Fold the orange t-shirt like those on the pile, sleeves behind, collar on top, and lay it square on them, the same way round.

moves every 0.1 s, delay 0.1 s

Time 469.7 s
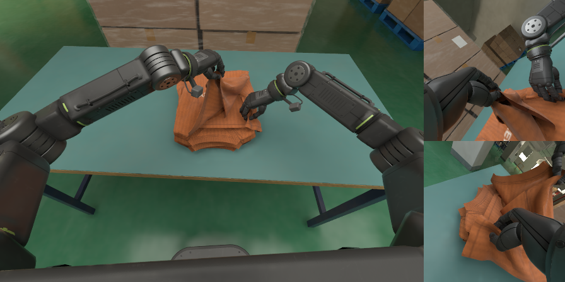C556 R535618358497600500401497510000t514541599i518551604m503552604r489550602l477551592e599577295 L505582367534587537442550436000t515459602i519450607m505456605r489460603l477459592e413570299 E497555

Rt502519489i499482492m501491497r500498500l500498500
Ri499481492r500498500l500498500
Rt502520488m500491496
Ri497480492m500490496r500498500l500498500
hold
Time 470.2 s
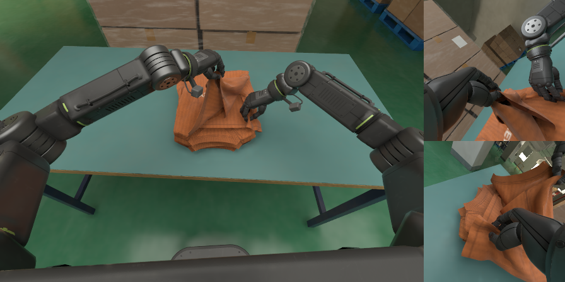C556 R535618358497600501401497510000t516541599i521551605m504552605r489547603l477549592e599577295 L505582367534587537442550436000t515459602i519450607m505456605r489460603l477459592e413570299 E497555

Rt502521488
Rt502521487i497479491m500490496r500499500
R500500499r500498500l500499500
Rt503522487m501489496
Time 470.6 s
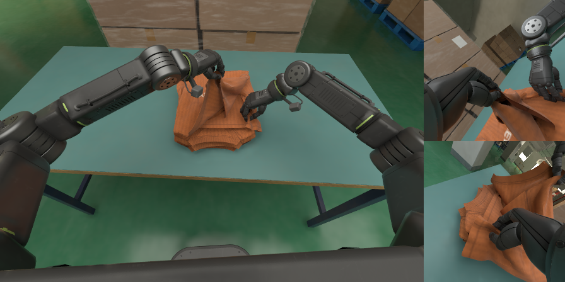C556 R535618358497600500401497510000t514541600i518551606m503551605r489546603l477547592e599577295 L505582367534587537442550436000t515459602i519450607m505456605r489460603l477459592e413570299 E497555

Ri499478490m501489495
Rl500499500
Rt503522486i499477490r500499499
Rm501488495
hold
Rt503523486l500499500
Rr501499500
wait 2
Rr500499500
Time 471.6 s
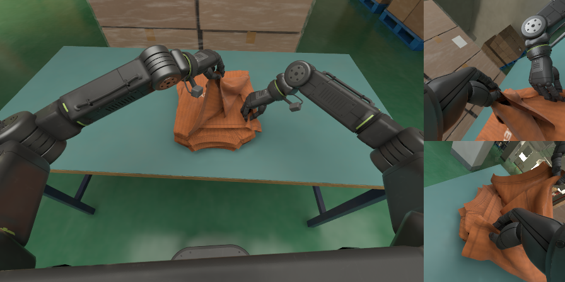C556 R535618358497600501401497510000t515541600i518552606m504551606r490544602l477545592e599577295 L505582367534587537442550436000t515459602i519450607m505456605r489460603l477459592e413570299 E497555

Ri498476489
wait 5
R499497499500500501500
R499493499500500502500
R497489499500500503500
R496486499500500505500t503523485
R493487499501500507500
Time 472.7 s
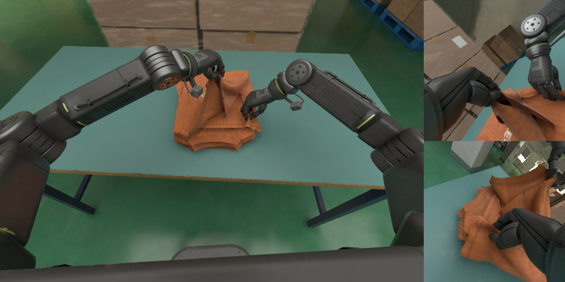C556 R534616358495600500401495510000t515541600i518552606m504551606r490544602l477545592e599577295 L505582367534587537442550436000t515459602i519450607m505456605r489460603l477459592e413570299 E497555

R490490499501500510500
R486494499501500511500
R484496500501500512500
R483499500501500511500
